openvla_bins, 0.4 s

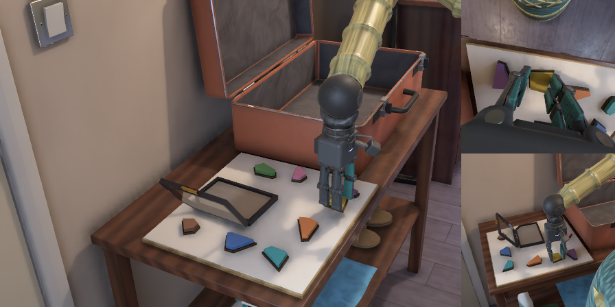R 229 88 1232, 6 87 49, -63 41 -66, 38. Camera 748, -7 -87 -48

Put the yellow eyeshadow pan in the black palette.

107 119 130 122 39 80 75
